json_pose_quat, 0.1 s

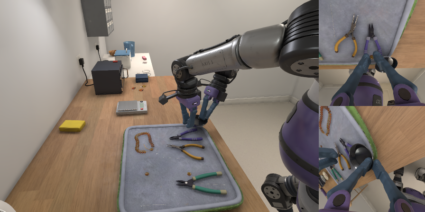R 444 277 62, 12 45 -88, -23 -85 -47, 3. L 453 389 90, -4 -13 -99, 89 -46 2, 8. Camera 184 890 465, 55 -68 -48, -78 -63 -1
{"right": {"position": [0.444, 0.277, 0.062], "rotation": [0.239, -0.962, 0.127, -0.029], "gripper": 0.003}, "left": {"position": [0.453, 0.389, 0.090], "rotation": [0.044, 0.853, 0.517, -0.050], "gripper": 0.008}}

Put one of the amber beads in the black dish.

{"right": {"rotation": [0.240, -0.962, 0.128, -0.029], "gripper": 0.000}, "left": {"position": [0.456, 0.349, 0.091], "rotation": [0.056, 0.845, 0.529, -0.058], "gripper": 0.005}}
